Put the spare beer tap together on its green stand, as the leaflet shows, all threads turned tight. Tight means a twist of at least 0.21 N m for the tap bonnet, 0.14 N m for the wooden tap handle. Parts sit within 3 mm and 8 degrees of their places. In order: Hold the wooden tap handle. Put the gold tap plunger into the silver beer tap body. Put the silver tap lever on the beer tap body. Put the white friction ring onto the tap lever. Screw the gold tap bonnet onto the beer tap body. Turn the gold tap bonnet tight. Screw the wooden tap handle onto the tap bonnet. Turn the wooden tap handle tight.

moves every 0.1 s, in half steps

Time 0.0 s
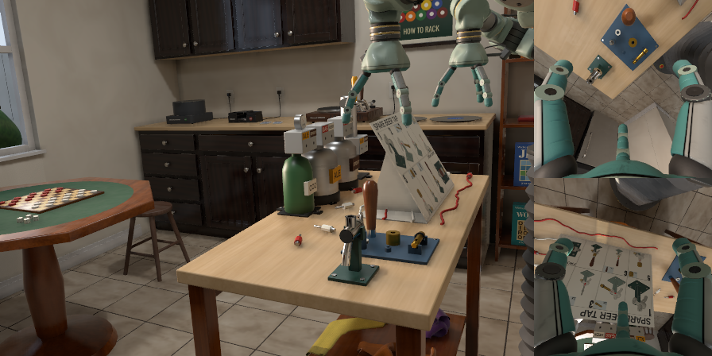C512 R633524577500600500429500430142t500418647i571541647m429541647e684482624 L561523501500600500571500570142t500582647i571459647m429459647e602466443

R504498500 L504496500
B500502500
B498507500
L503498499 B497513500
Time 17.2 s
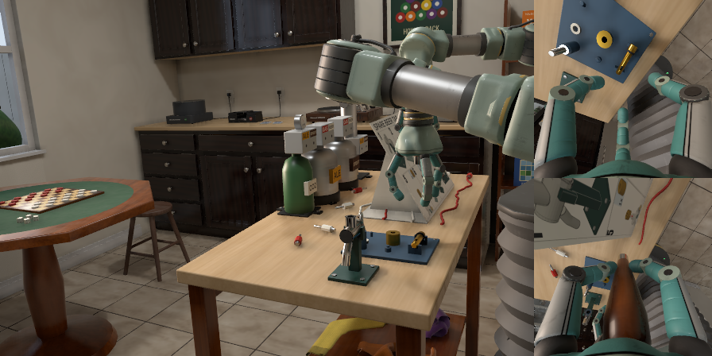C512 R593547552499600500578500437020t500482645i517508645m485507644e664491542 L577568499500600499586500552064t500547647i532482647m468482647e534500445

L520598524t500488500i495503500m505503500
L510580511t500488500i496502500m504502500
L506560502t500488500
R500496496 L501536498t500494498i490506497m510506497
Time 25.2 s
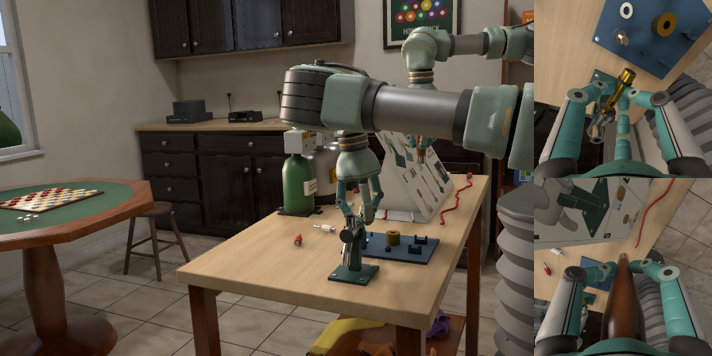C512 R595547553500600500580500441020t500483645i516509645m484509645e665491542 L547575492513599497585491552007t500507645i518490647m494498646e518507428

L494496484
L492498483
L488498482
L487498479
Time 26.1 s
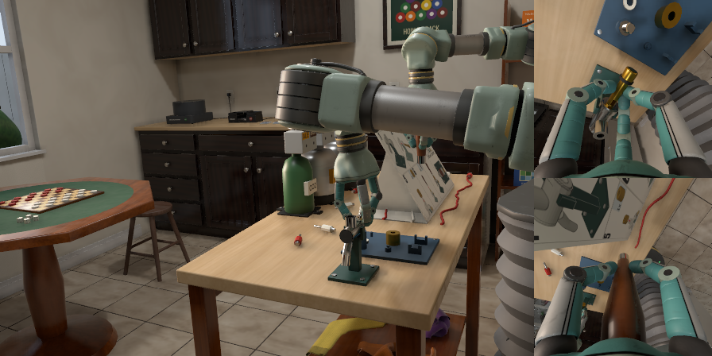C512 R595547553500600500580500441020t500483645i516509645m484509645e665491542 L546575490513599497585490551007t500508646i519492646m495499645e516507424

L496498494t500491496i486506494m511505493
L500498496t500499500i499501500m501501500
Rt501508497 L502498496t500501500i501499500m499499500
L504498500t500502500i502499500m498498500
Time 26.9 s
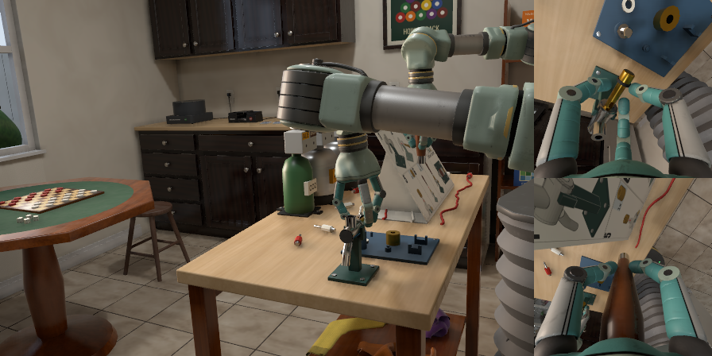C512 R595547553500600500580500441020t500483645i516509645m484509645e665491542 L547575491513599496585491552032t500522646i528486646m483492645e517507426

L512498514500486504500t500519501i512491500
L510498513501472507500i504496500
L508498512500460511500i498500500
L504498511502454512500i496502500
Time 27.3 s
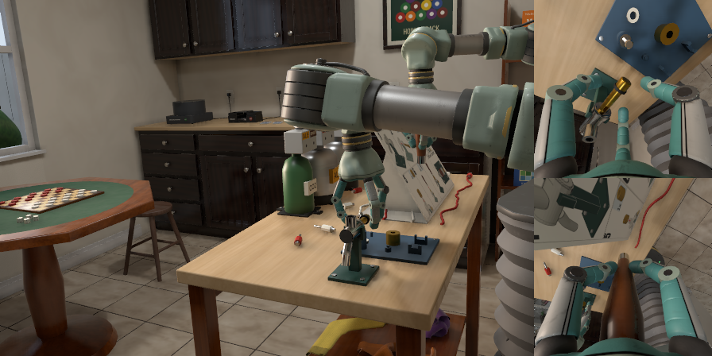C512 R595547553500600500580500441020t500483645i516509645m484509645e665491542 L548575494510600498577494564060t500537647i535480647m468482646e519507428

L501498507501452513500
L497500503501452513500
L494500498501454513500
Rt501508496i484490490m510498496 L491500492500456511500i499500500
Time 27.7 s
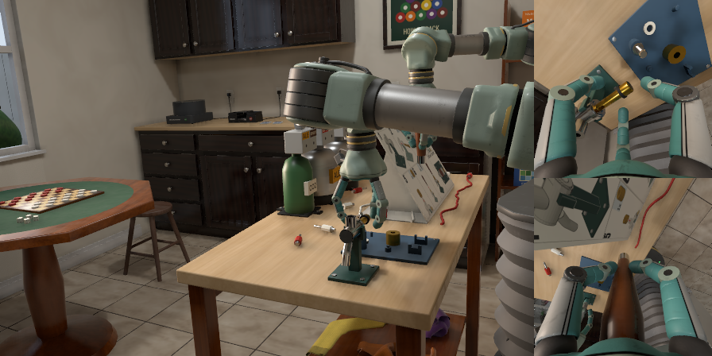C512 R595547553500600500580500441020t500483645i516509645m484509645e665491542 L548575495503600500558499582059t500537647i533481647m468482646e520506430

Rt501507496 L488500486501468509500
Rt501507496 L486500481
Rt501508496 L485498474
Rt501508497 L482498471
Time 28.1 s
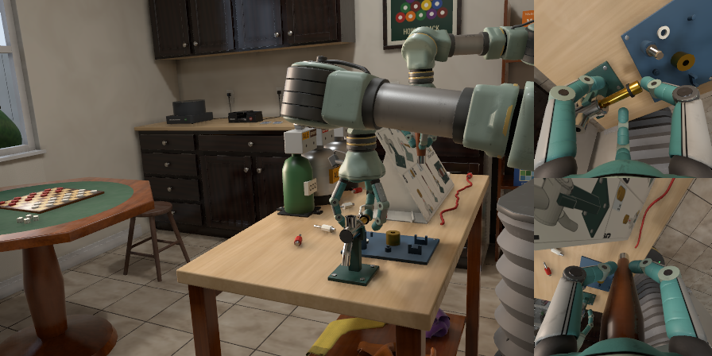C512 R595547553500600500580500441020t500482645i516509645m484509645e665491542 L546576492500600500548500588059t500538647i532481647m468482646e519506428

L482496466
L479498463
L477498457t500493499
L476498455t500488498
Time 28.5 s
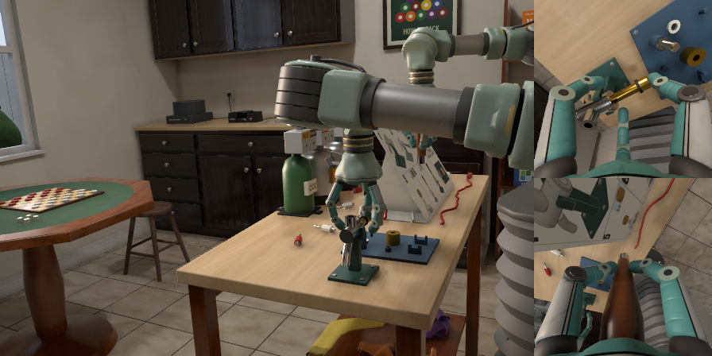C512 R595547553500600500580500440020t500482645i516509645m484509645e665491542 L543576489500600500549500587065t500547648i532481647m468482646e516506423

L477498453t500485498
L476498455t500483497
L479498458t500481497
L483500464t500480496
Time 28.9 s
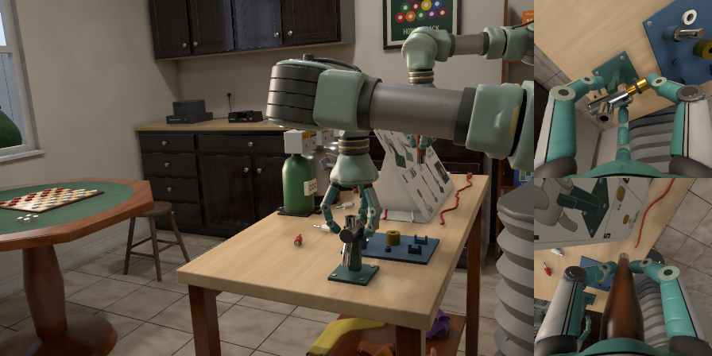C512 R595547553500600500580500441020t500482645i516509645m484509645e665491542 L540575482500600501549500587063t500544648i532481647m468482646e513505417

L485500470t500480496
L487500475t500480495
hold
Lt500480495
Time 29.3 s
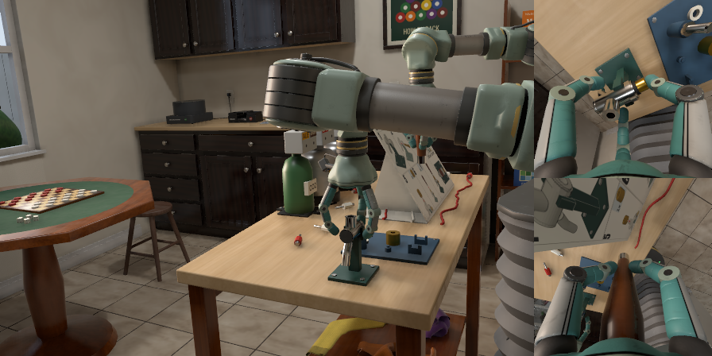C512 R595547553500600500580500441020t500482645i516509645m484509645e665491542 L539575481500600501549499587062t500543647i532481647m468482646e512505415

Rt501508496i485491491 L492500483t500478495
Lt500477494
Lt500476494
Lt500475493
L495500491t500474493
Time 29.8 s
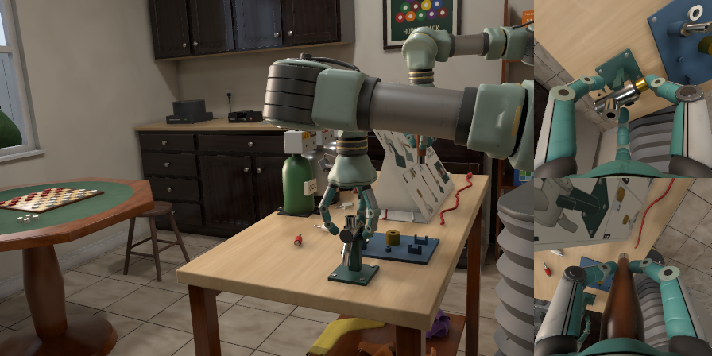C512 R595547553500600500580500441020t500483645i516509645m484509645e665491542 L539575481500600501549499587062t500543647i532481647m468482646e512505415

L502500501t500473492
L512498518t500472492
L520492535t500473492
Rt501508497 L528482551
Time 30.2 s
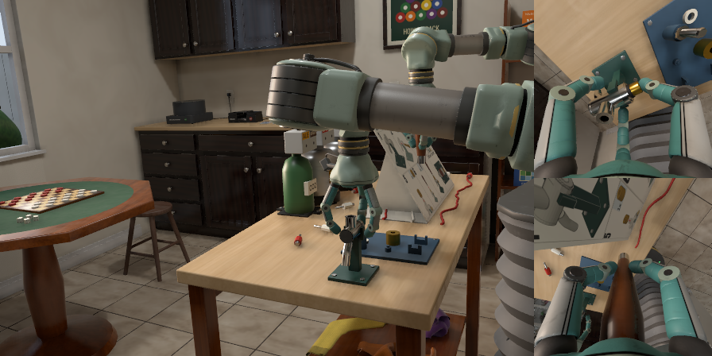C512 R595547553500600500581500441020t500483645i516509645m484509645e664491542 L541576483500600500549500587054t500531645i532481647m468482646e514505418

Rt501508497 L534470567
Rt501508497 L538468579500496500500t500504502i493504500m507503500
Rt501508496 L536474589500488500500t500515506i490506500m510505500
L528486588500478500500t500516506i490506500m510505500
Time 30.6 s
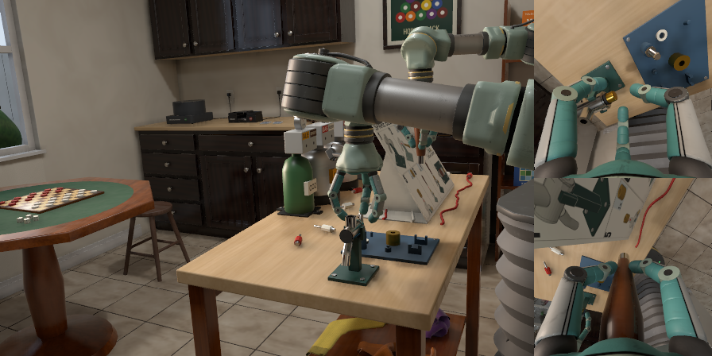C512 R594547553500600500581500441020t500483645i516509645m484509645e665491542 L546571495500600500546501589043t500524644i528484647m472484646e521503430

L515494581500468500500t500509503i490506500m510506500
L509500565502464501500t500496500i497502499m503502499
Rt501508496 L504502547502466501500t500485496i488507494m511506494
Rt501508497 L503502529502474501500t500493500i497502500m503502500
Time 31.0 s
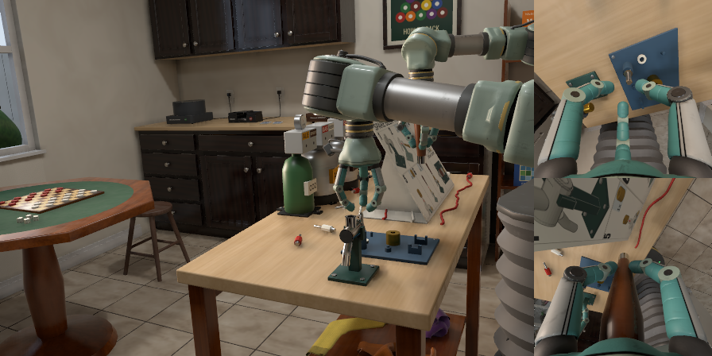C512 R595547553500600500580500441020t500483645i516509645m484509645e665491542 L548571508500600499530501595031t500526646i519489645m481489645e528504440

Rt501508497 Lt500497501
Rt501508497 L502498505t500500502
Rt501508496 Lt500498499i497502499m502501499
Lt500487495i484509492m515508493
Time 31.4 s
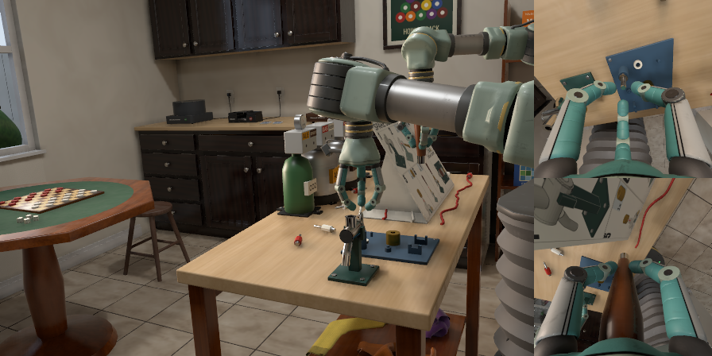C512 R595547553500600500580500441020t500483645i516509645m484509645e665491542 L548572510500600499524501597025t500522646i517490646m483490646e530505442

Lt500498499i497502498m503502499
L500500496t500494498i492504496m508505496
L500512496t500505503i509494504m492495504
L500526496i508495504
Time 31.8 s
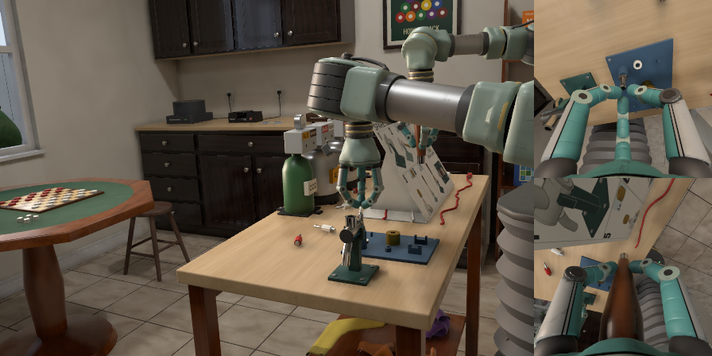C512 R595547553500600500580500441020t500483645i516509645m484509645e665491542 L548572510500600500524500597008t500515644i509495642m491495643e530505442

L500540496
L499544497t500502501
L500540496
L501530498
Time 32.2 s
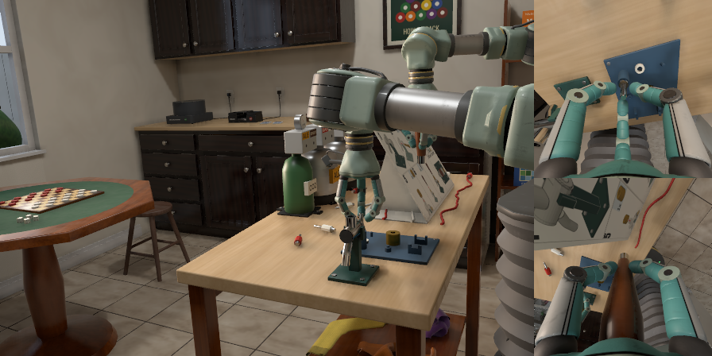C512 R595547553500600500580500441020t500483645i516509645m484509645e665491542 L548579510500600499524501597023t500520646i517490646m483490646e530510442

L502518496
hold
hold
Lt500496500i497502500m503502500
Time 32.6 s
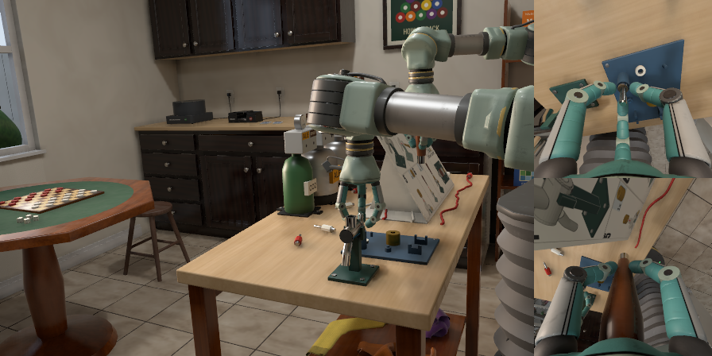C512 R595547553500600500580500441020t500483645i516509645m484509645e665491542 L548581510500600500524501597023t500520646i517490646m483490646e529511443

Lt500495500i496503500
Lm504502500
Lt500495500i496503500m504503500
Lt500495500i496502500m504502500
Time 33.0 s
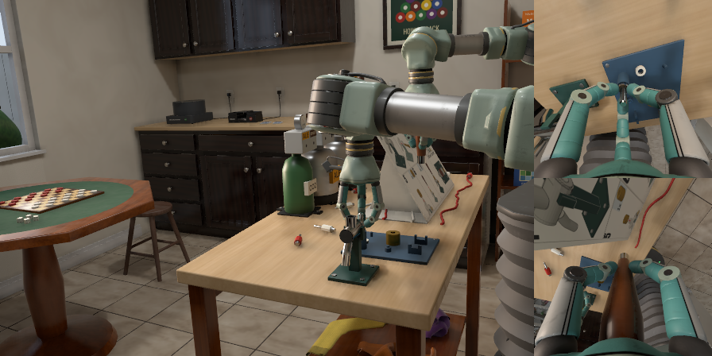C512 R595547553500600500580500441020t500483645i516509645m484509645e665491542 L548581510500600500524500597014t500514646i513493647m487492646e529511443

Lt500495500i496502500m504503500
Lt500495500i495502500m504503500
Lt500497500i495503500m504503500
Lt500497499i496502498m503502498
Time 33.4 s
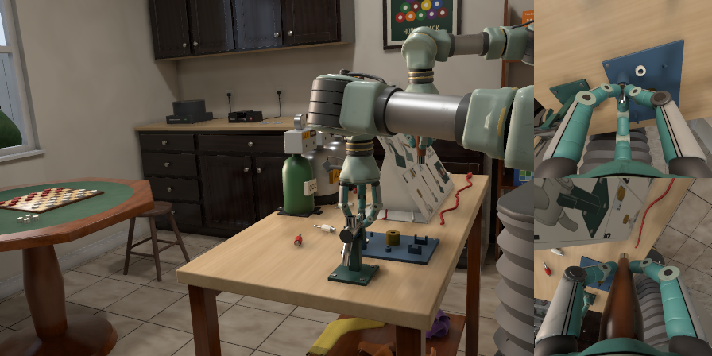C512 R595547553500600500580500441020t500483645i516509645m484509645e665491542 L548581510500600500524500597007t500510647i510494648m490494647e529511443

Lt500492495i490506493m511506493
Lt500486492i483510488m517510488
Lt500485491i482511487m519510487
Lm518510488
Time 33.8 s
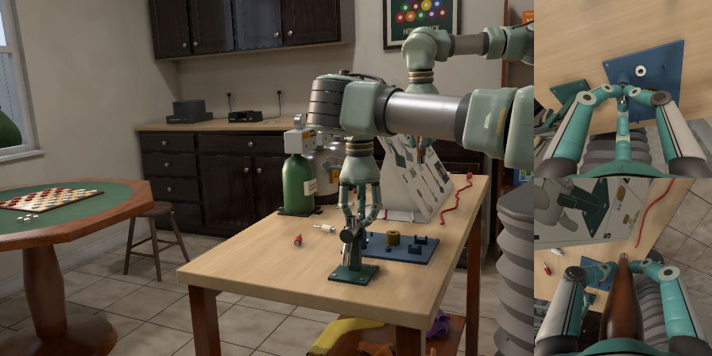C512 R595547553500600500580500441020t500483645i516509645m484509645e665491542 L548581510500600500524500597004t500509646i509495646m491495646e529511443

hold
hold
L500480496
L500458496
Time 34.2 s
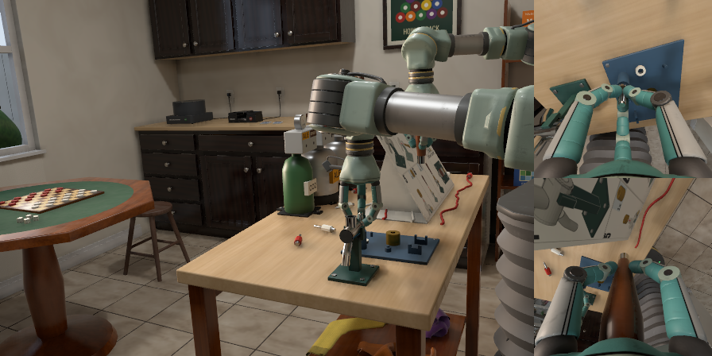C512 R595547553500600500580500441020t500483645i516509645m484509645e665491542 L548581510500600500524501597004t500509646i509495646m491495646e529511443

L500426496
L501402494
L496382485
L491374470
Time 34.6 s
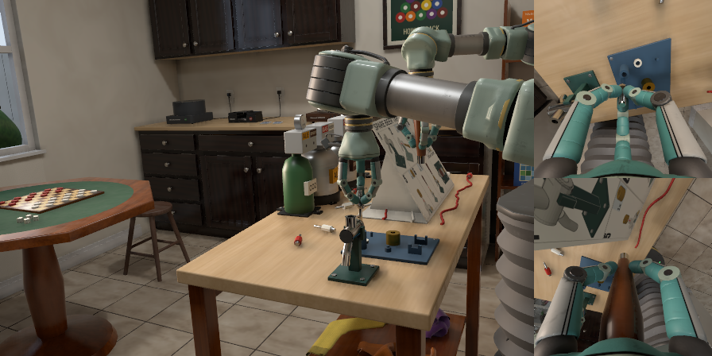C512 R595547553500600500580500441020t500483645i516509645m484509645e665491542 L548565509499600500524500597004t500509646i509495646m491495646e530503441

L481384442
L474402415e460444426
L465432389
L459456378
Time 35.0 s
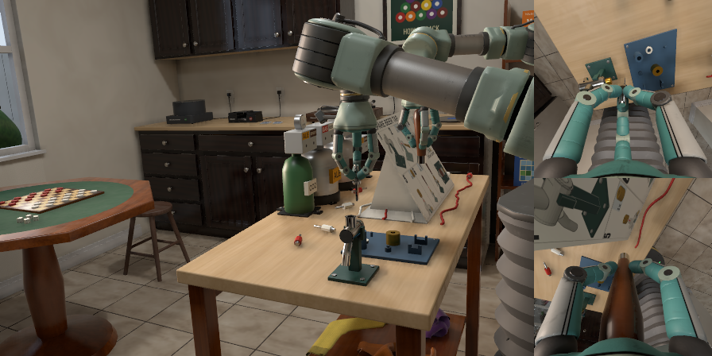C512 R595547553500600500580500441020t500483645i516509645m484509645e665491542 L544551499499600500524500597004t500509646i509495646m491495646e525492430

L459480378
L463492388
L474506413
L482514440
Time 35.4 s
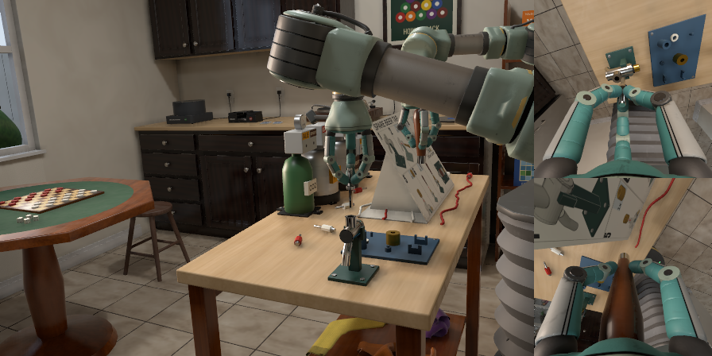C512 R595547553500600500580500441020t500483645i516509645m484509645e665491542 L538549481499600500524500597004t500509646i509495646m491495646e516490414

L492514468
L497510486
hold
hold
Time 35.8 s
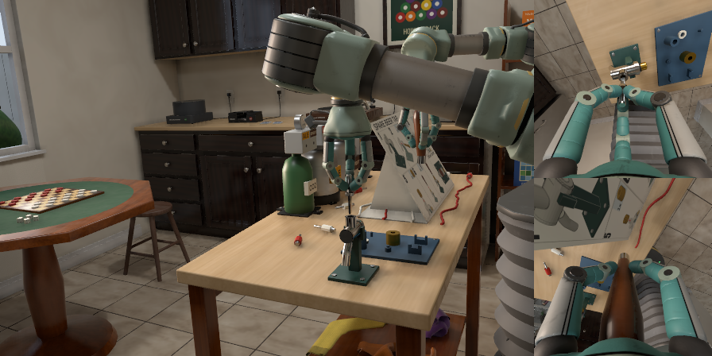C512 R595547553500600500580500441020t500483645i516509645m484509645e665491542 L537552477500600500524500597004t500509646i509495646m491495646e514492410

hold
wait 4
L502500496
L502506496
L500510496
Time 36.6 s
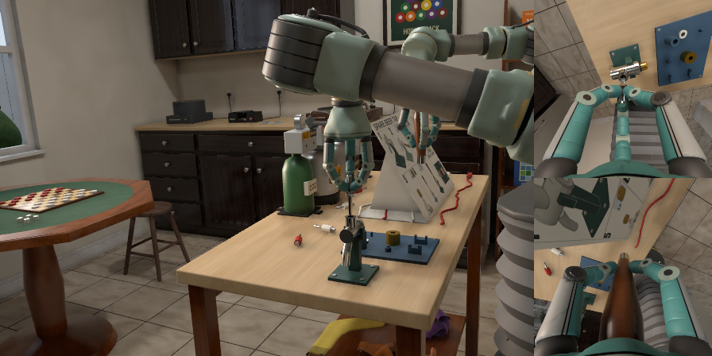C512 R595547553500600500580500441020t500483645i516509645m484509645e665491542 L537552477500600500524500597004t500509646i509495646m491495646e514492410

L499512497
L499512497
L501514498
L502514496
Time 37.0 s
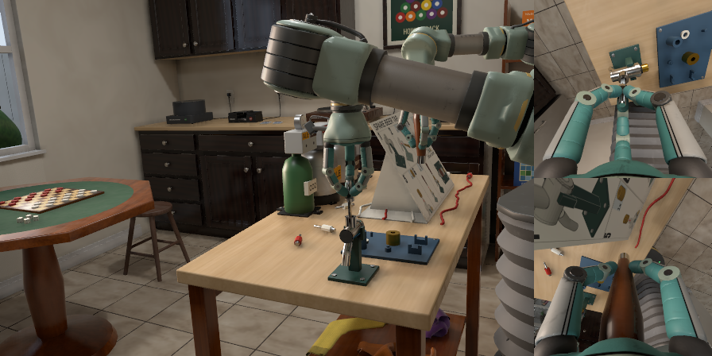C512 R595547553500600500580500441020t500483645i516509645m484509645e665491542 L537555477500600500524500597004t500509646i509495646m491495646e513493410

L502514496
L502512496
L502512496
L501512498
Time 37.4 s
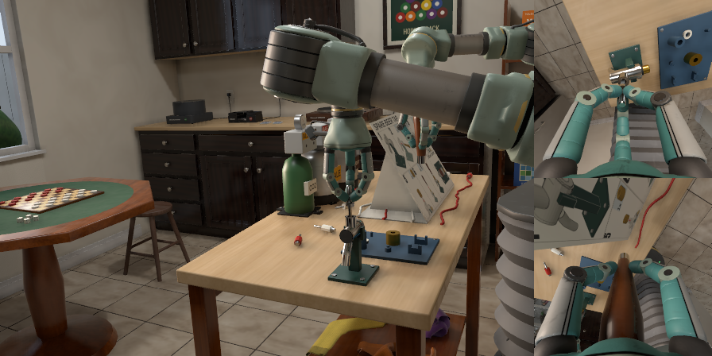C512 R595547553500600500580500441020t500483645i516509645m484509645e665491542 L537557477499600500524500597004t500509646i509495646m491495646e513495410

L501514498m517511488
L501514498
L502512496
L502512496
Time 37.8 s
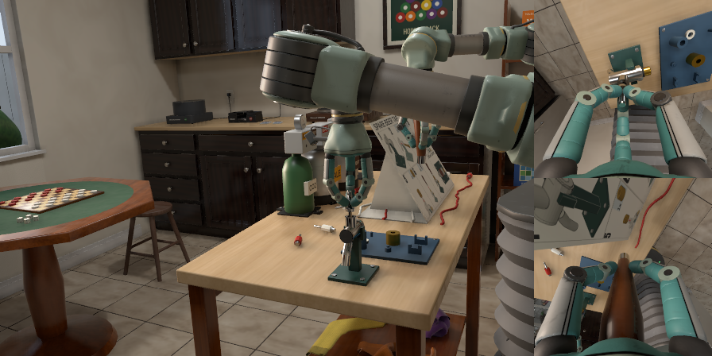C512 R595547553500600500580500441020t500483645i516509645m484509645e665491542 L537560477500600500524501597004t500509646i509495646m491495646e513497411

L502512496
L501514498
L501514498
Rt501508497i485492492m511498496 L501510498
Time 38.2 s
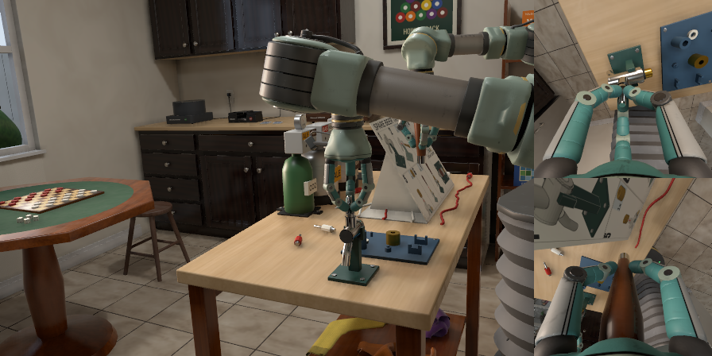C512 R595547553500600500580500441020t500483645i516509645m484509645e665491542 L537562477500600500524500597004t500509646i508495646m491495646e512498411

Rt501508497
Rt501508497
Rt501507496
Rt501507496i485491491m511498495
hold
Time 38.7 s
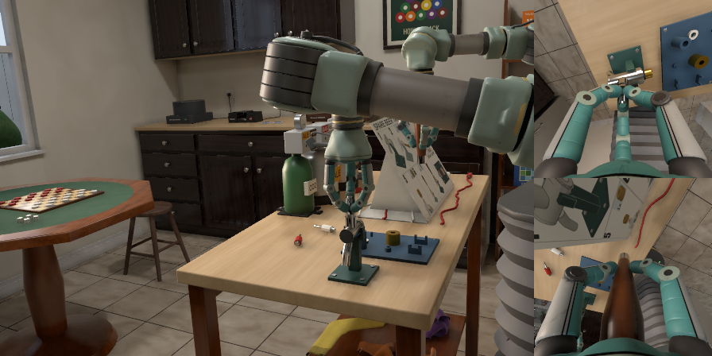C512 R595547553500600500580500441020t500483645i516509645m484509645e665491542 L537563477499600500524500597004t500509646i508495646m491495646e512498411

L502502496t500487493m516510489
Lt500498499i493504496m507504496
Lt500525507i518490506m482490506
Lt500554506i539478507m454473506
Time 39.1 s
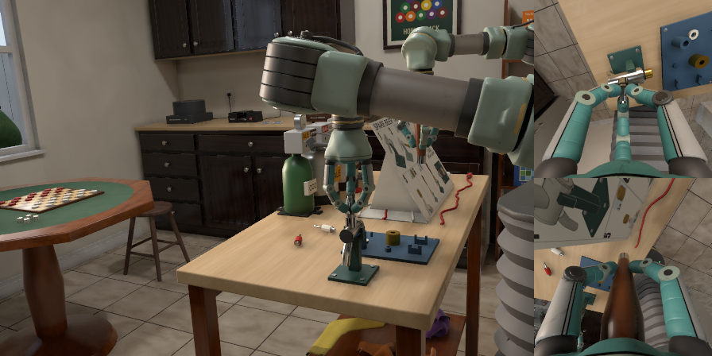C512 R595547553500600500580500441020t500483645i517509645m485509645e665491542 L537563477499600500524500597008t500513648i510495647m490494646e512499411

Lt500567500i558466501m445468502
Lm457475498
Lt500526493i530482493m473484493
Lt500508497i514492495
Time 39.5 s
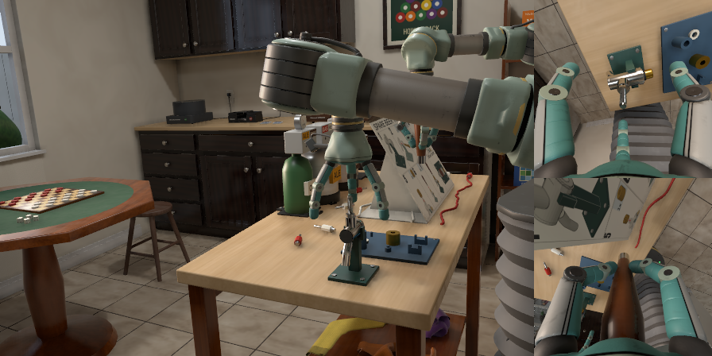C512 R595547553500600500580500441020t500483645i517509645m485509645e665491542 L537563477500600500524500597135t500578648i565463649m436463650e512499411

Lt500504499
Lt500501500
Lt500502500
L501488498t500489500i494504500m506504500
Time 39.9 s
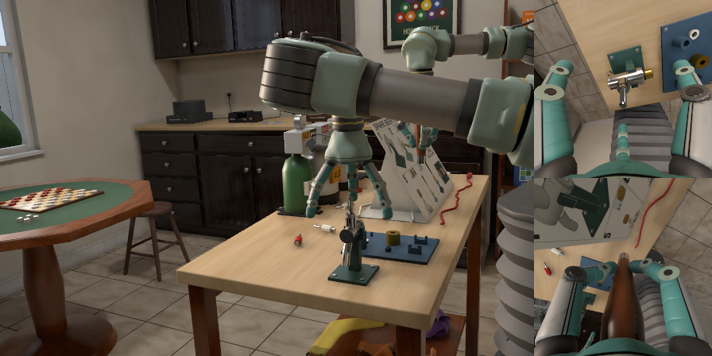C512 R595547553500600500580500441020t500483645i517509645m485509645e665491542 L537563477500600500524500597142t500582647i571459647m430459647e512499411

L501472498t500488500i490506500m510506500
L503452508i490506500m510506500
L510440528t500493499i491505499m509505499
L519444556t500494500i491505500m509505500
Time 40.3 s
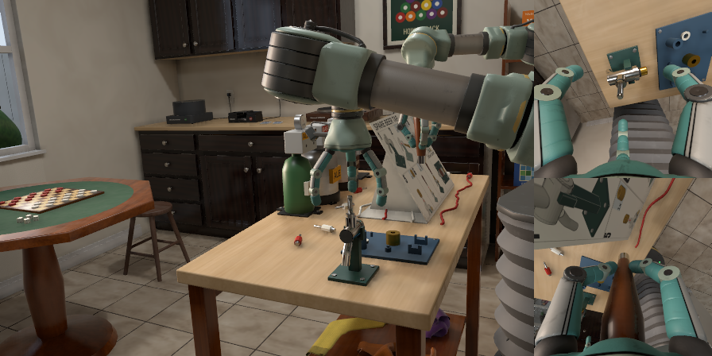C512 R595547553500600500580500441020t500483645i517509645m485509645e665491542 L537558478500600500524500597121t500569647i559466647m441466647e513495412

L530462587500498500500t500495500i490506500m510506500
L539486608t500494500i489506500m510506500
L542508620500496500500t500493500i490506500m510506500
L543528618t500493500i490506500m510506500
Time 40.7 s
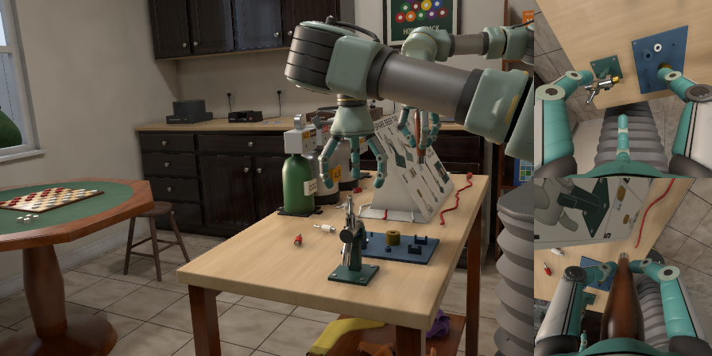C512 R595547553500600500580500441020t500483645i517509645m485509645e665491542 L542554494500600499523501597098t500561647i547473647m452473647e522493426

L541546613503496499500t500492500i490506499m510506499
L535566600t500492499i490506495m510506495
L531586585t500491499i490506491m510506491
L524604567502498501500t500491500i488507487m512507487
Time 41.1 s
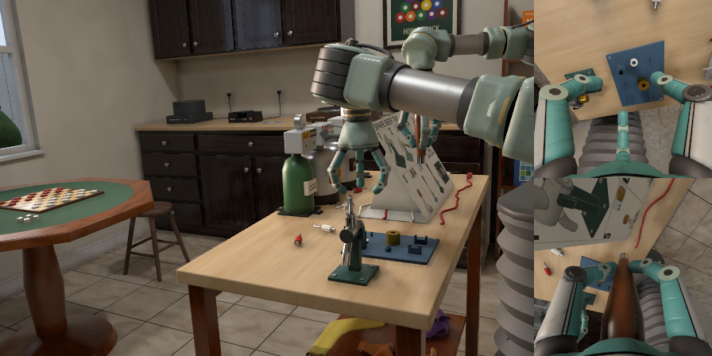C512 R595547553500600500580500441020t500483645i517509645m485509645e665491542 L549565513501600500521500598069t500550646i533481641m467481641e532500443

L517616546502498501500t500489496i490506490m510506490
L510618528t500488492i490505494m510505494
L507610514502498501500t500488489i497501498m503501498
L503592503502496501500t500488490i495503500m505503500
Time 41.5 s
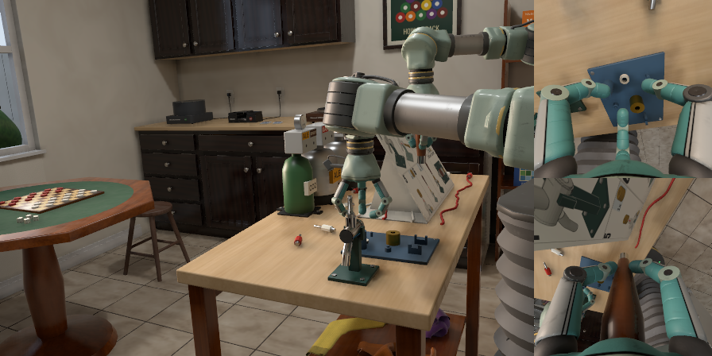C512 R595547553500600500580500441020t500483645i517509645m485509645e665491542 L550584519500600500520500598044t500535638i524486633m476486633e537513449

L503572499t500490493i497502500m503502500
L502548496t500492497
Lt500494499
Lt500505503i497502499m503502499
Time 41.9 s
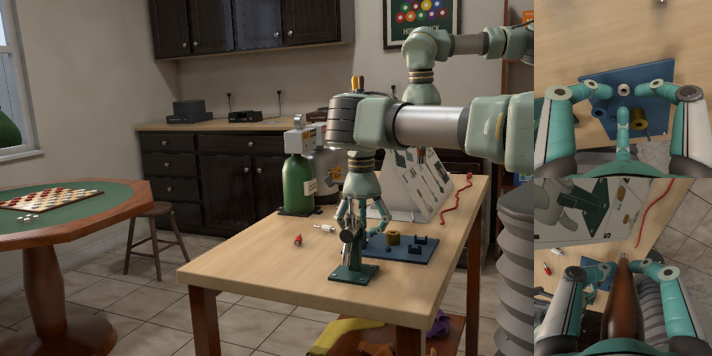C512 R595547553500600500580500441020t500483645i517509645m485509645e665491542 L550592519500600500519500598033t500526633i521488633m479488633e537519450

L499500497t500507502i499500500m501500500
Lt500498499m499500500
Li501499500m499499500
Lt500493498
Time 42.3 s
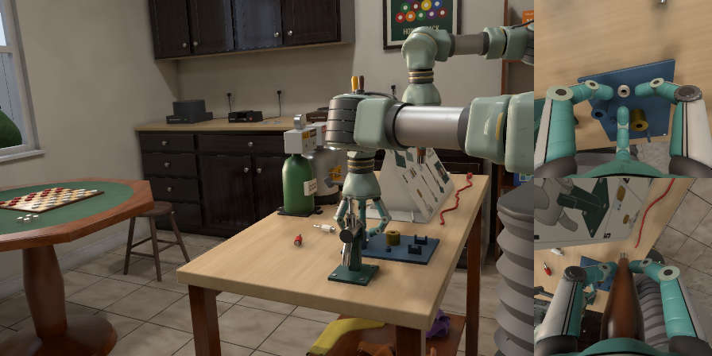C512 R595547553500600500580500441020t500483645i517509645m485509645e665491542 L550593519500600500519500598033t500527633i520488633m479488633e537520450

L502500496i501500500
L502510494
L502522494
L502528494
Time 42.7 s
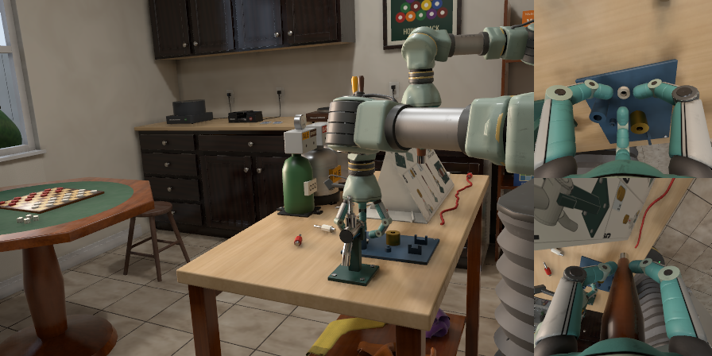C512 R595547553500600500580500441020t500483645i517509645m485509645e665491542 L550595519500600500519500598032t500524633i521488632m479488632e537521450

Rt501508497i484492492m510497496 L500528496
Rt501508497 L500524496
Rt501508496m511497495 L500518496
Rt501507496i484491490
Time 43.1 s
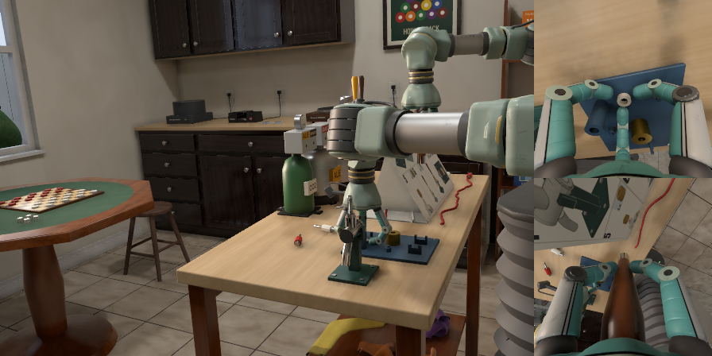C512 R595547553500600500580500441020t500483645i516509645m485509645e665491542 L550599519500600500519500598032t500524632i521488632m480488632e537524450

Rt501507496
Rt501507497i484491491
Rt501507497i485492492 Lt500496500i496502500m504503500
Rt501508497 Lt500489500i490506500m510506500
Rt501508497
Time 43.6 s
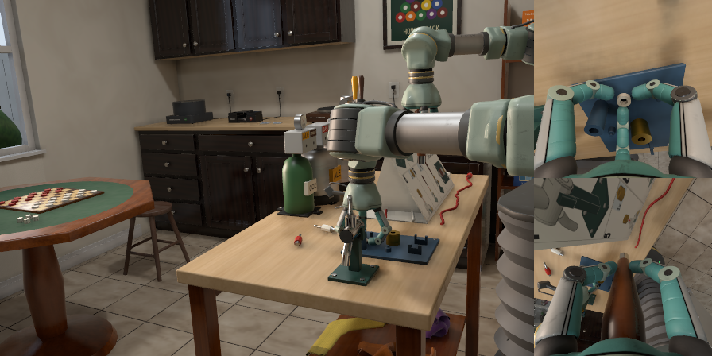C512 R595547553500600500580500441020t500482645i517509645m485509645e665491542 L550599519500600500519500598024t500520632i518490632m483490632e537524450

Rt501508496i484492491 Lt500496501i496502501m503502501
Rt501507496 Lt500502500i499500499m501501499
Rt501507496 Lt500500497i497502496m504502496
Rt501507497 Lt500498497i495503496m505503496
